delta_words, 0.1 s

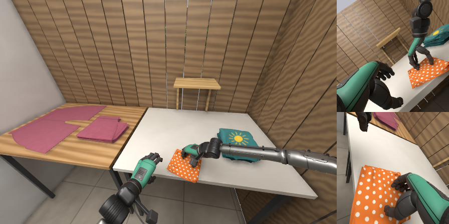R 107 553 385, 0 100 0, -59 0 81, 53, tips 15 18 124, 21 86 126, 4 86 125, -13 86 121, -28 90 109. L -58 484 302, 25 79 56, -32 61 -72, 62, tips 15 -8 125, 21 -85 125, 4 -85 125, -13 -86 122, -28 -88 109. Base. Camera 1369, -1 52 85, 100 1 0

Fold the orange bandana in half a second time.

R left 2 down 2 near 6 tipnear 1 ccw 3 open 1t500500500i500500500m500500500r500500500l500500500 L right 0 close 1t500500500i500500500m500500500r500500500l500500500 B500500500
